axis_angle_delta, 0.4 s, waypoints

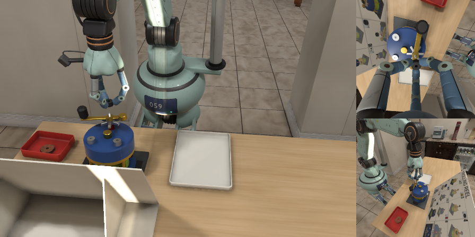R 530 4 218, -1 -1 -100, -98 22 1, 17, tips 0 -15 146, 15 8 145, -15 9 146. Base. Camera 1197 334 661, -80 -18 -57, -22 98 0

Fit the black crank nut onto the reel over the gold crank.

position: 0.1 -0.1 -1.2; rotation: -0.23 -0.96 -0.13 0.5; gripper: 0.2; thumb: 0.0 1.2 -0.6; index: -1.3 -0.8 -0.7; middle: 1.5 -1.0 -0.9
base: -0.1 0.0 0.0
